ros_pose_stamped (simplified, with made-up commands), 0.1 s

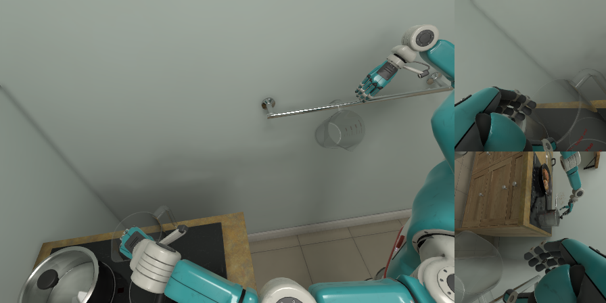R 280 -290 247, 38 -6 -92, 11 99 -1, 36, tips 10 8 82, 14 53 82, 3 53 83, -8 54 80, -18 56 72. L 506 348 181, 30 -13 -95, -95 -7 -29, 36, tips 9 -8 82, 14 -54 83, 3 -54 83, -8 -54 80, -19 -55 72. Camera 185 382 687, 48 -49 -73, -78 -62 -10
right_pose: {position: {x: 0.2795, y: -0.2895, z: 0.2474}, orientation: {x: 0.053, y: 0.980, z: -0.018, w: 0.193}}
right_gripper: {position: 0.0357}
right_thumb: {thumb_x: 0.0097, thumb_y: 0.0076, thumb_z: 0.0818}
right_index: {index_x: 0.0141, index_y: 0.0533, index_z: 0.0824}
right_middle: {middle_x: 0.0032, middle_y: 0.0531, middle_z: 0.0829}
right_ring: {ring_x: -0.0078, ring_y: 0.0544, ring_z: 0.0802}
right_little: {little_x: -0.0179, little_y: 0.0558, little_z: 0.0722}
left_pose: {position: {x: 0.5063, y: 0.3482, z: 0.1807}, orientation: {x: -0.716, y: 0.679, z: -0.153, w: 0.057}}
left_gripper: {position: 0.0358}
left_thumb: {thumb_x: 0.0093, thumb_y: -0.0079, thumb_z: 0.0822}
left_index: {index_x: 0.0139, index_y: -0.0536, index_z: 0.0825}
left_middle: {middle_x: 0.0027, middle_y: -0.0536, middle_z: 0.0829}
left_ring: {ring_x: -0.0082, ring_y: -0.0542, ring_z: 0.0804}
left_little: {little_x: -0.0187, little_y: -0.0553, little_z: 0.0723}

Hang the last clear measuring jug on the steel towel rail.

right_pose: {position: {x: 0.2797, y: -0.2895, z: 0.2475}, orientation: {x: 0.054, y: 0.979, z: -0.018, w: 0.193}}
right_thumb: {thumb_x: 0.0098, thumb_y: 0.0077, thumb_z: 0.0818}
right_index: {index_x: 0.0140, index_y: 0.0539, index_z: 0.0822}
right_middle: {middle_x: 0.0032, middle_y: 0.0532, middle_z: 0.0830}
right_ring: {ring_x: -0.0076, ring_y: 0.0549, ring_z: 0.0799}
right_little: {little_x: -0.0179, little_y: 0.0559, little_z: 0.0722}
left_pose: {position: {x: 0.5056, y: 0.3478, z: 0.1696}, orientation: {x: -0.716, y: 0.678, z: -0.152, w: 0.057}}
left_gripper: {position: 0.0257}
left_thumb: {thumb_x: 0.0103, thumb_y: -0.0139, thumb_z: 0.0822}
left_index: {index_x: 0.0139, index_y: -0.0486, index_z: 0.0825}
left_middle: {middle_x: 0.0027, middle_y: -0.0486, middle_z: 0.0829}
left_ring: {ring_x: -0.0082, ring_y: -0.0492, ring_z: 0.0804}
left_little: {little_x: -0.0187, little_y: -0.0513, little_z: 0.0723}
